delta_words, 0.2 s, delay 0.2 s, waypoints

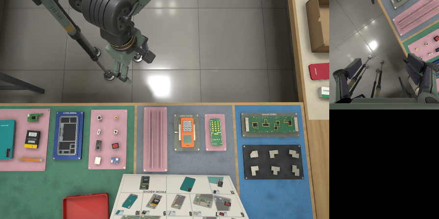R -91 565 229, 6 100 -1, -52 2 -85, 109. Base. Camera 775, 0 99 14, 100 0 0

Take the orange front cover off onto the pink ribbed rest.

R right 39 down 18 near 39 tipnear 9 cw 11 tipright 5 close 50
